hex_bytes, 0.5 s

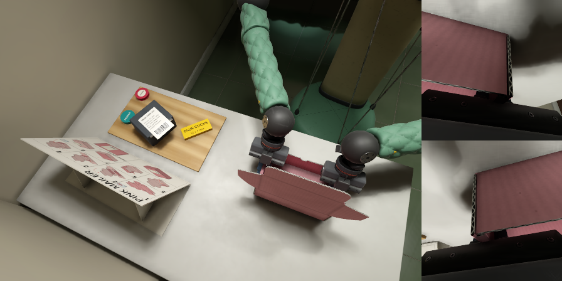R 93 849 299, -19 88 -43, 92 0 -40, 9. L 296 852 213, -18 89 -41, 92 0 -39, 10. Base. Camera 1671, -8 89 45, 100 9 0

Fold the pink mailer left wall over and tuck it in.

7A47E67E080B899813FFF7367D06E781F8E3825ECD7FB8007FF
